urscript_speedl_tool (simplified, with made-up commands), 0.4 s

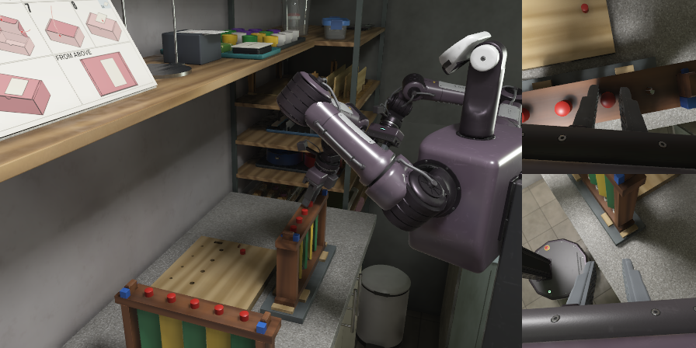R 359 533 1458, -47 79 -40, -65 0 76, 30. L 141 589 1276, -31 93 22, 59 1 81, 24. Base. Camera 828, 0 37 93, 100 0 0

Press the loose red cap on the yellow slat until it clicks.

right: speedl(in_tool([0.000, 0.000, 0.000, 0.00, 0.00, 0.00]), a=5)
right: rq_move(184)
left: speedl(in_tool([0.006, 0.000, -0.024, 0.00, -0.23, -0.01]), a=5)
left: rq_move(200)
set_base([0.000, 0.000, 0.000])
